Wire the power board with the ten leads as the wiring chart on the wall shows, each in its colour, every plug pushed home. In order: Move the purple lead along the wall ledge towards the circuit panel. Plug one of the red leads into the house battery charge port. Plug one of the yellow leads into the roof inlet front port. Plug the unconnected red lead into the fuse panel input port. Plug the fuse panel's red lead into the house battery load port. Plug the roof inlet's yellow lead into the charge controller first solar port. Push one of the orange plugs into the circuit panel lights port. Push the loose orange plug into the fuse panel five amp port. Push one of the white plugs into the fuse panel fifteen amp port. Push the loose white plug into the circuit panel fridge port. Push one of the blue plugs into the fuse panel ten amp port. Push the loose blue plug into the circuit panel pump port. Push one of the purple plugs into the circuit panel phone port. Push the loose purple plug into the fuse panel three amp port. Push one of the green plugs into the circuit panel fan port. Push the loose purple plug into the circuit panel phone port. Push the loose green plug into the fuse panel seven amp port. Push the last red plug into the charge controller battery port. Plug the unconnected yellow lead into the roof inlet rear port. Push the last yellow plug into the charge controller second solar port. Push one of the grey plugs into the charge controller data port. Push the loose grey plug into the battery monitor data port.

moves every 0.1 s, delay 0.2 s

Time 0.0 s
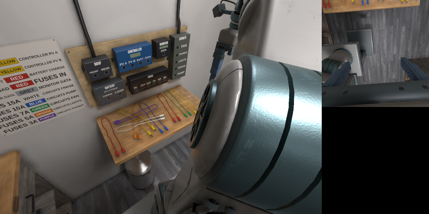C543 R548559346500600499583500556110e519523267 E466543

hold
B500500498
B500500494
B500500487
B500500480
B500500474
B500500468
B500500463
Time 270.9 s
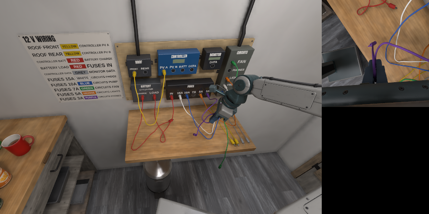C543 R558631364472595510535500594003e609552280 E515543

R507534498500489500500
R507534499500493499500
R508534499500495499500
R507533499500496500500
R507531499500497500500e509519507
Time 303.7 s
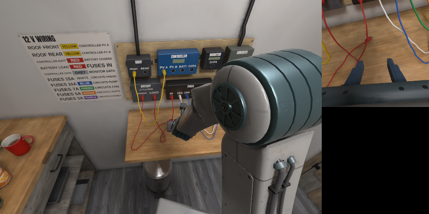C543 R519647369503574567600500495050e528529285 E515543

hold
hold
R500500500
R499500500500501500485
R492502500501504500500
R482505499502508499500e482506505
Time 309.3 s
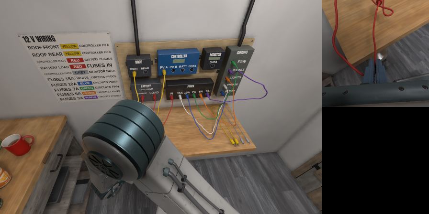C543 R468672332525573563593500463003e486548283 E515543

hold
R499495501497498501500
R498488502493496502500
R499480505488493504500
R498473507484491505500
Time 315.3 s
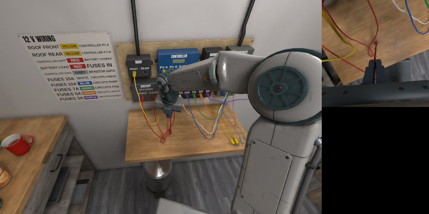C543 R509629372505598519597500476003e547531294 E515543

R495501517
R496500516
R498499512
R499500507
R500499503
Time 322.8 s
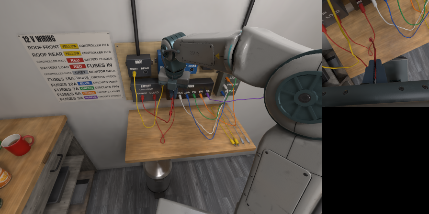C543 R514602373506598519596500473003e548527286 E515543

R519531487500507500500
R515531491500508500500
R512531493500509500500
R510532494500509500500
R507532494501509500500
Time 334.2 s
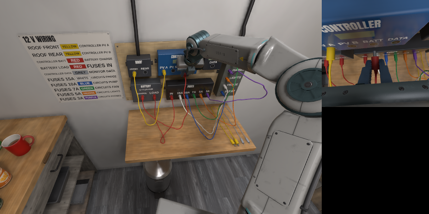C543 R529598415494585552599500511015e569540304 E515543

R499500507
R500500507
R500500507
R499500508
R499500510501500500500
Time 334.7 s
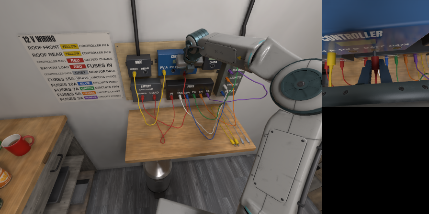C543 R528597418494585552599500511015e569542307 E515543

R499500510
R499500510502500500500
R499500510
R499500510503500501500
R499500507
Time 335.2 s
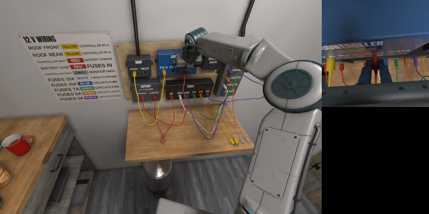C543 R528597421494585552599500511015e568545311 E515543

hold
hold
R500500502501500500500
R500499498500500500500
R500499497499500500500
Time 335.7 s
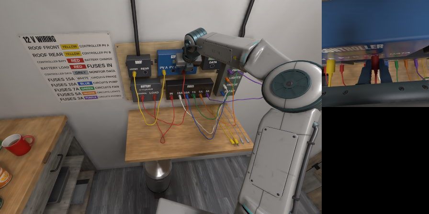C543 R528597422494585553599500511015e568545312 E515543

hold
hold
hold
hold
R500500499500500500513
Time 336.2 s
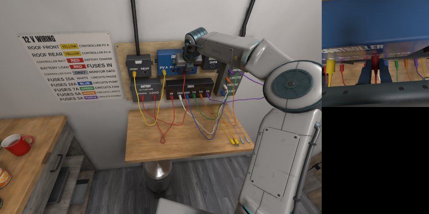C543 R528597421494585552599500511015e568545310 E515543

hold
R500498497
R501494494
R502489486
R503487477499501500504e507489481
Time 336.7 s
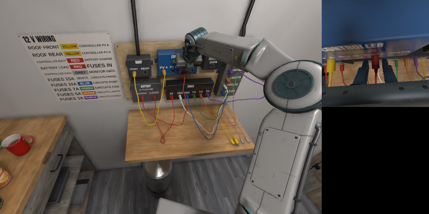C543 R528597421494585553599500511028e568544310 E515543

R507490468499506500500e506484473
R512498462498511500500e499479465
R516508457496518500500
R519517456495524500500
R521522460494527501500
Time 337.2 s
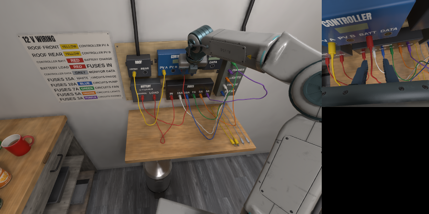C543 R532593405500586551600500500032e569537298 E515543

R520523465493527502500
R518523472493526503500
R516523478493525503500
R515524481492525504500
R515525482492525505500
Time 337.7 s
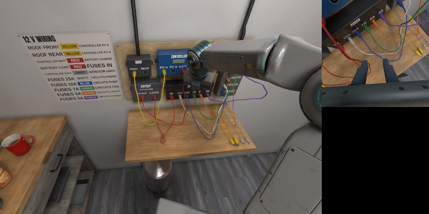C543 R542605387519591537588501453032e562529286 E515543

R515525482493526506500
R514525481494526506500
R515525481494526507500
R515525481495526508500
R515524482496527508500
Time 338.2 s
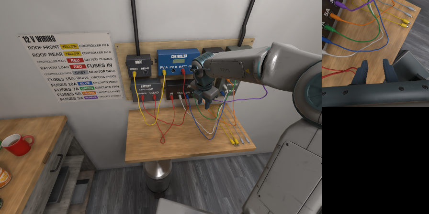C543 R550618377521597515556500417032e563531289 E515543

R514524482497527508500
R514523484498526509500
R515522486499526509500
R515521487500526509500e520505497
R514521488500526509500e527508495
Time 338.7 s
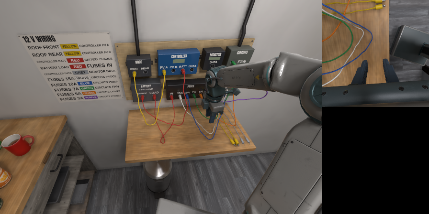C543 R558631367509600501510500400032e568532290 E515543

R515521488501526509500e529508493
R515521489502526508500e528507491
R514522488503526508500e527507488
R514522488504526508500e526508486
R514520489505525507500e525508485
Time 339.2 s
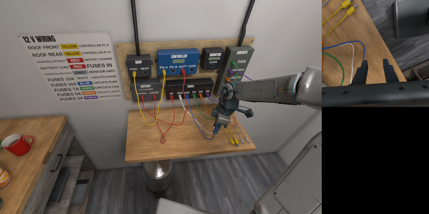C543 R566643361494600503461500408032e581536287 E515543

R515520490505525506500e524508485
R521522492505525505500e525510486
R527524493505526505500e526513487
R533525495505527504500e521511491
R536526497505526502500e511508497
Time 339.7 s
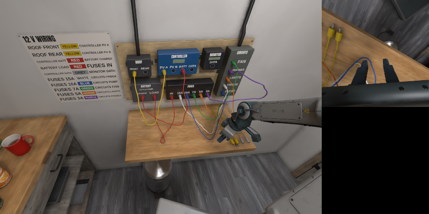C543 R575654356486598517423500436032e594540280 E515543

R537523502504520501500e508508503
R535518506502514501500
R534512511501508500500
R530508514
R522505511500501500500
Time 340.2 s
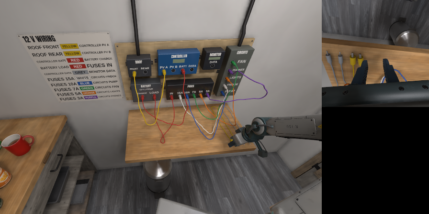C543 R594666356490596528405500468032e603546279 E515543

R515503507
hold
R502500501
hold
hold
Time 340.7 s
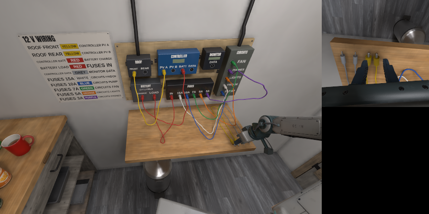C543 R603668361491596528405500470032e609552280 E515543

R498501506500501500483
R495502512500502500500
R493504521499503499500
R492507526498504499500
R492511524498504499500
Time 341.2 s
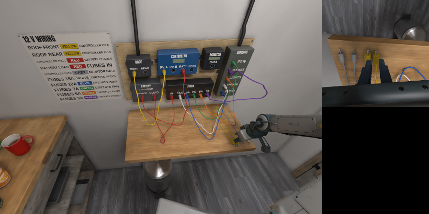C543 R601669364491596528404500472015e608553283 E515543

R495513517499503500500
R498514508500502500500
R499515503
R500513500
R500509500500500500540
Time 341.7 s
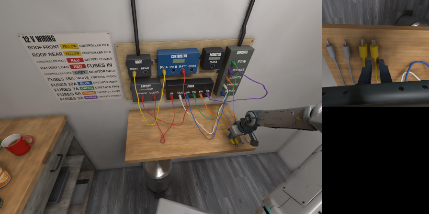C543 R599675373494596526403500477015e606557295 E515543

R500505499
hold
hold
hold
hold
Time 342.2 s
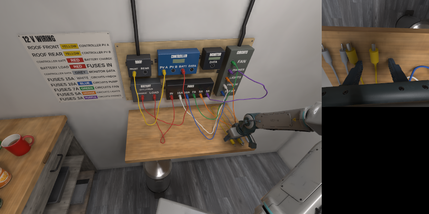C543 R599679373494596526403500477055e606559297 E515543

R500499500
R500495500
R500489498500500500476
R502485492
R504484485
